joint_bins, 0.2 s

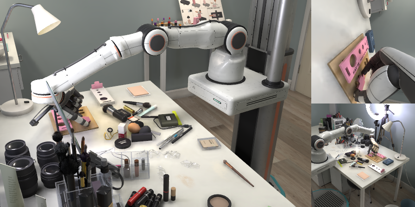R joints 3 78 35 -85 126 33, 659 -173 767, -64 -1 -77, 1 -100 0, 32, tips 21 30 176, 21 103 178, 9 62 98, -14 57 87, -30 57 79. Torso joints 488. Base. Camera 983 1023 1423, -44 -78 -44, -87 49 0

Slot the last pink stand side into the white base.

128 126 129 127 129 127 31 128 128 128 128 128 128 128 128 126 128 129 126 127 128 127 128 128 128 128
